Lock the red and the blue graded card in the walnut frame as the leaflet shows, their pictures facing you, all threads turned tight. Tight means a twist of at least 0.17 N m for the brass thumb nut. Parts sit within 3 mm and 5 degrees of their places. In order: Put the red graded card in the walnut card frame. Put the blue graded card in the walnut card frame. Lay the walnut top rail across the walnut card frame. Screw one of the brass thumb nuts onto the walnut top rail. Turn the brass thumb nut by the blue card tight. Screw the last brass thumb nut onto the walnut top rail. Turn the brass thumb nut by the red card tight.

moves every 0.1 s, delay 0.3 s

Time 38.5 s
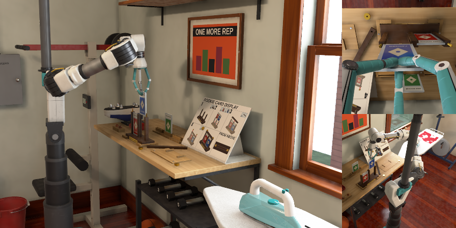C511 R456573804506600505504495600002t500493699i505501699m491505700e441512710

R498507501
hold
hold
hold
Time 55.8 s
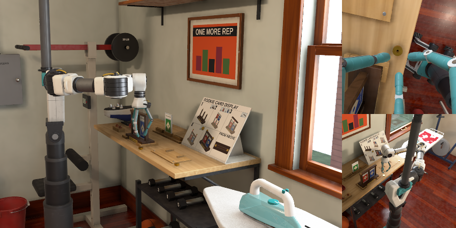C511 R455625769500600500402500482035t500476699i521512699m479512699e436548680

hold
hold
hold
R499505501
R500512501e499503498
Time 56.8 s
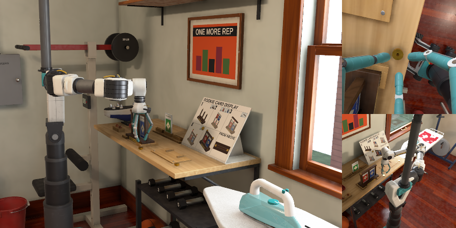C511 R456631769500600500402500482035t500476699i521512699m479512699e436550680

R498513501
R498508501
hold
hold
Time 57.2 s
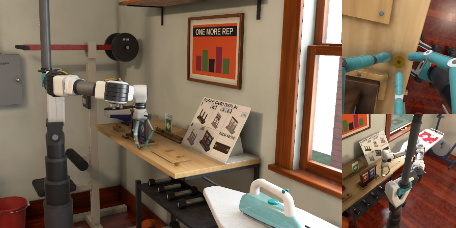C511 R457639769500600500402500482035t500476699i521512699m479512699e436554680

hold
hold
Rt500504500i496498500m504498500
hold
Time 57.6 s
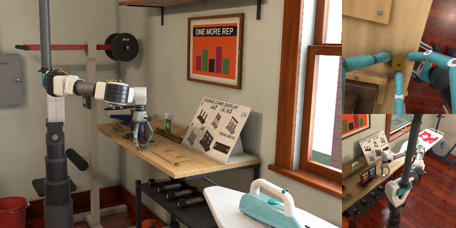C511 R456642769500600500402500482035t500476699i521512699m479512699e436555680

Rt500504500i496498500m504497500
Rt500504500i496498500m504497500
Rt500500501i500499500m501500500
Rt500507498i491494497m510495497
Rt500515495i481489492m520489492
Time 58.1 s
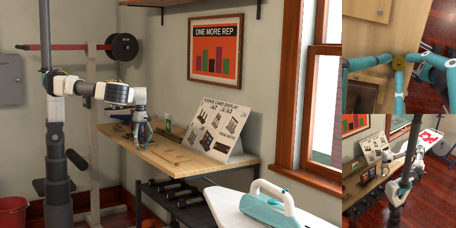C511 R456642769500600500402500482026t500480699i517510699m483509699e436555680

Rt500519493i476487490m523486490
R499494501t500517494i478488491m521487491
R499485501i480488491m520487491
R499471501t500516495i481487492
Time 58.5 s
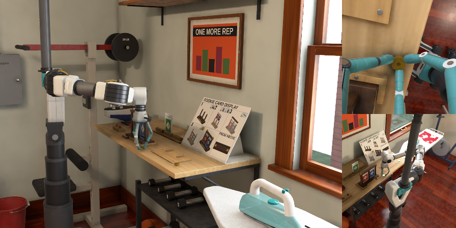C511 R456642769500600500402500482018t500484699i513508698m488508699e436555680

R498457501t500515495
R498445501
R498436500e496468497
R499431500499498500500
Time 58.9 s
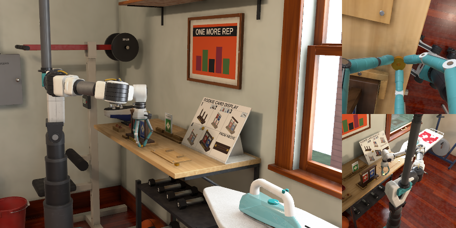C511 R456637769500600501402500482018t500484698i513508698m488508699e436554680

R498428501499494500500
R498430502499487500500
R499434503499479501500
R500442511499472501500
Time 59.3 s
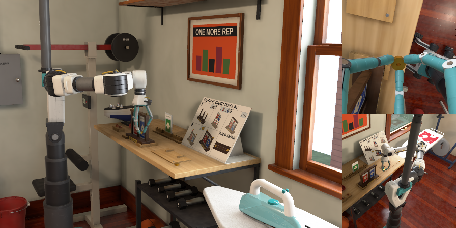C511 R457617769501600501402501481018t500484698i513508698m488508698e435545679

R503451524500467501500
R505463538500464500500e516482534
R507474548500465500500
R507482550500469500500
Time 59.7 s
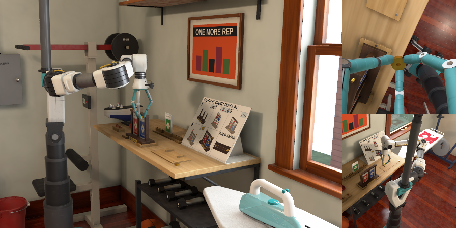C511 R457596770500600500409500459018t500484698i513508698m488508698e435536682

R506488545500474500500
R505492536500479500500i481487492m519486491
R503494526500484499500
R501496517500490499500
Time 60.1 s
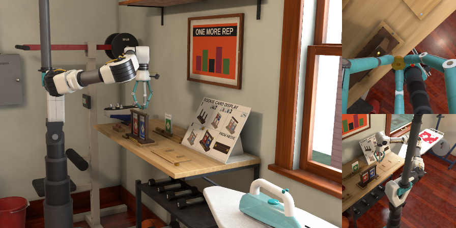C511 R459588785500600500430500428018t500484698i513508698m488508698e442531694

hold
R499498505
hold
hold
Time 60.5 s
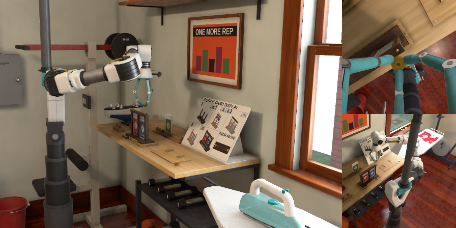C511 R461587793500600500444500417018t500484698i513507698m487507698e445530704

hold
R500506500
R502513499
R503518499e500508494
R503520499
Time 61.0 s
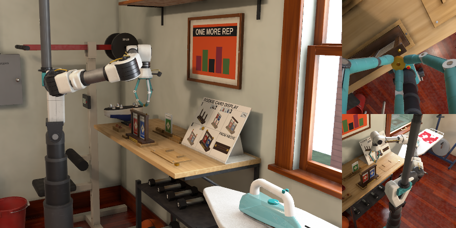C511 R461586793500600500444500417018t500484698i513507698m487507698e446530705

R502517500
R500515501
R499511501
R498508501
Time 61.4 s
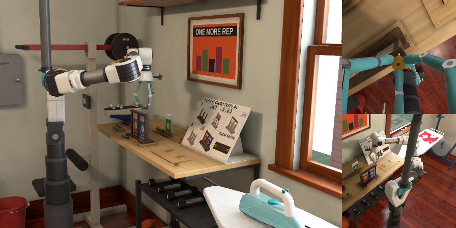C511 R462591793500600500444500417018t500484698i513507698m487507698e446532704

R499507501i481486492
R499506501
hold
hold
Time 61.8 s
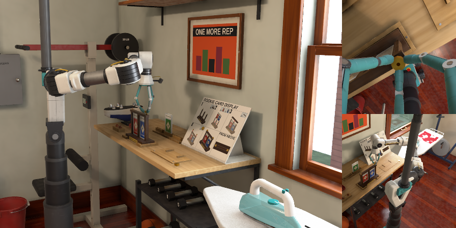C511 R463596793500600500444500417018t500484698i513507698m487507698e446534704

hold
R498500501500523500500
R498500501500546500500e498496496
R499500501500565500500
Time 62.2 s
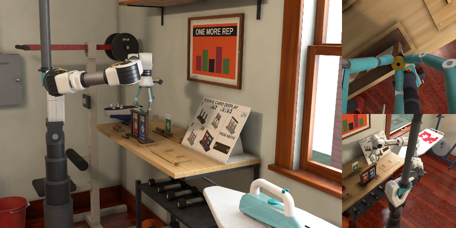C511 R463598793500600500444500417018t500484698i513507698m488507698e446535704

R499500501500572500500e497491496
R499500500500574500500t500516495i479487491m518485491
R499500500500575500500
R499500500500575500500e497491497
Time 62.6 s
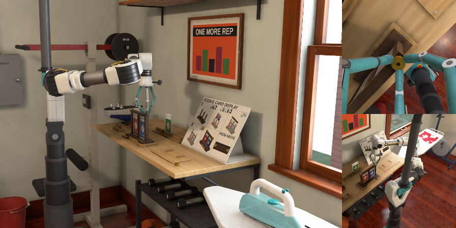C511 R463598793500600500418500443018t500483698i514506698m488508698e446534704

R499500500500576500500
R499500500500576500500
R499500500500576500500e496489496
R499500499500575500500
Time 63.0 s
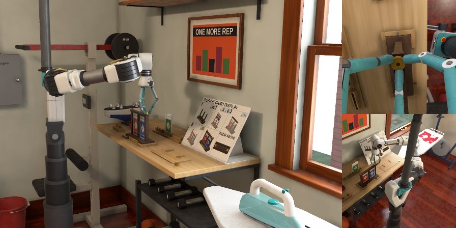C511 R463598793500600500402500522018t500483698i513507698m488507698e445531703

R498500499500575500500
R498500499500575500500e496489498
R498500500500575500500i481487491m518484491
R498500500500575500500
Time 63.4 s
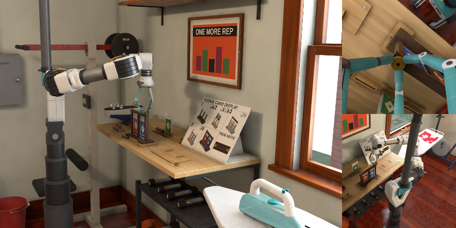C511 R463598793500600500451500587018t500483698i513507698m488507698e444527703

R498500500500576500500e496489499
R498500500500576500500
R498500500500575500500
R498501500500575500500e496488500
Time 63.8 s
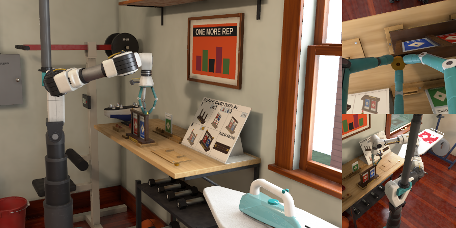C511 R463598793500600500531500595018t500483698i513507698m487507698e443524703

R498500501501575500500
R497500501500575500500i480486491m519484491e495486500
R497500501500575500500
R497500501500575500500e494486501
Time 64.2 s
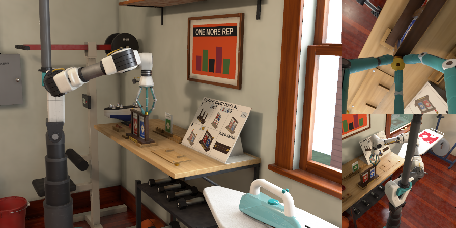C511 R463598793500600500591500541018t500483698i513507698m487507698e442520704

R497500502500576500500
R497500502500576500500e494485503
R497500502500572500500t500512496i485489494m514488494
R497500502500551500500t500504499i495496498m505496498
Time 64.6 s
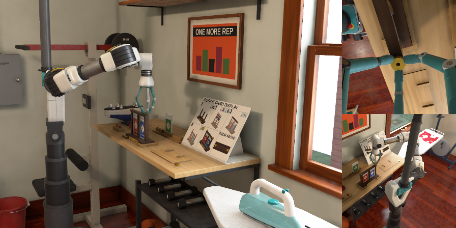C511 R463598793500600500592500460018t500483698i513507698m487507698e441515705

R497500502500525500500t500499500i501500500m499500500
R498500502500489500500t500499500i501501500m499500500
R498500502500461500500t500498500i501501500m498500500e503509495
R498500501500441500500t500497500i501500500m498500500
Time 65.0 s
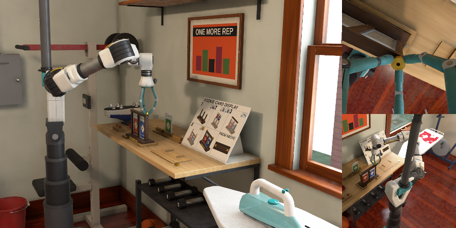C511 R463598793500600500538500407018t500483698i514507698m487508698e439511706

R498499501500433499500t500496500i502500500m497501500
R498499501500431500500t500498500e504514494
R499499501500430500500i502501500m497501500
R499499501500430500500i502501500m498501500
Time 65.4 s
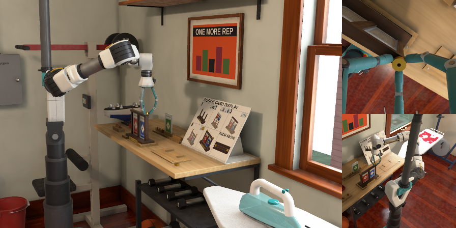C511 R463598793500600500560500420024t500481699i516509699m485509699e440512706

R499499501500429500500t500499500i502502500m498502500
R499499500500429500500t500498501i502502501m498502501e504514495
R499499500500430500500
R499499501500430500500
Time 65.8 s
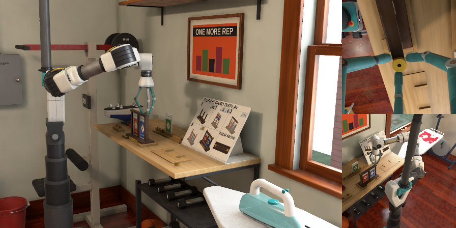C511 R463598793500600500599500485029t500478699i518510699m481510699e441517705

R498499501500430500500e503512497
R498499501500429500500
R498498501500429500500
R498498501500429499500e503512499
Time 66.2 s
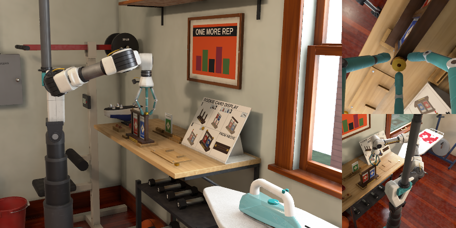C511 R463598793500600500581500559034t500476699i520512700m479512700e443521704

R499499501500430499500
R499499501500430499500
R498499500499430500500e502510498
R499499500499429500500
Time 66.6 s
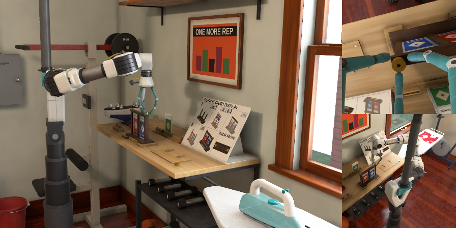C511 R463598793500600500516500599034t500476699i520512700m479512700e444525703

R499499501499429500500
R498499501500429500500e502511498
R498499501500430500500
R498499501500430500500
